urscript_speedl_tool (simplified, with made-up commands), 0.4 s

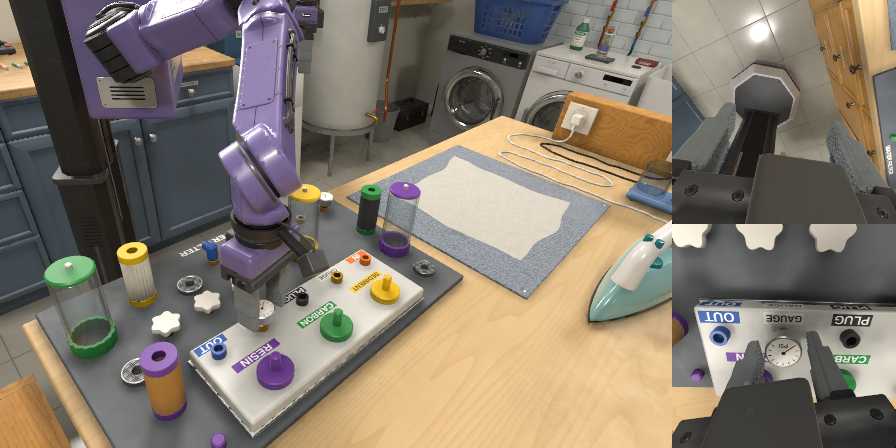R -63 428 416, 0 100 0, 53 0 85, 45. L -61 262 1052, 0 100 0, 22 0 -97, 94. Base. Camera 509, 5 56 83, 100 -8 0

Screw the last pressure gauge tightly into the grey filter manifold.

right: speedl(in_tool([0.004, 0.008, -0.127, 0.00, 0.00, -0.72]), a=5)
right: rq_move(132)
left: speedl(in_tool([0.000, 0.000, 0.000, 0.00, 0.00, 0.00]), a=5)
left: rq_move(0)
set_base([0.000, 0.000, 0.000])
